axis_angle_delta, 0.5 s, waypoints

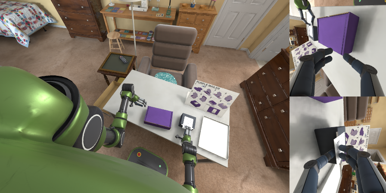R 475 -181 797, 95 7 -31, 31 2 95, 5, tips 0 -12 145, 12 11 147, -12 9 147. L 484 235 864, 14 -71 -69, -13 68 -72, 26, tips 0 22 145, 12 -21 147, -12 -21 147. Base. Camera 95 31 1690, 49 24 -84, 44 -90 0

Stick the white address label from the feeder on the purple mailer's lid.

right position: -0.3 0.0 1.1; rotation: -0.43 0.90 -0.12 0.3; gripper: 0.0; thumb: 0.0 0.7 -0.2; index: 0.0 -0.6 -0.2; middle: 0.0 -0.8 -0.2
left position: 0.0 0.0 0.0; rotation: 0.09 -0.05 -0.99 0.3; gripper: 2.6; thumb: 0.0 0.0 0.0; index: 0.0 0.0 0.0; middle: 0.0 0.0 0.0
base: 0.0 0.0 -0.1
